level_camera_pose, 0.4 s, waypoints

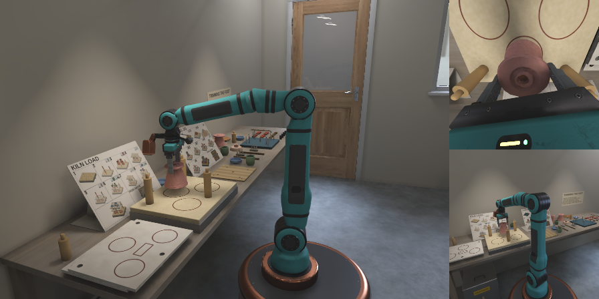R -242 468 1374, 0 100 0, -17 0 -98, 91. Base. Camera 648, -1 27 96, 100 3 0
R439617593500600500483500402091 B500500500

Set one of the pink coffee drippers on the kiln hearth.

R439621594500600500483500401081
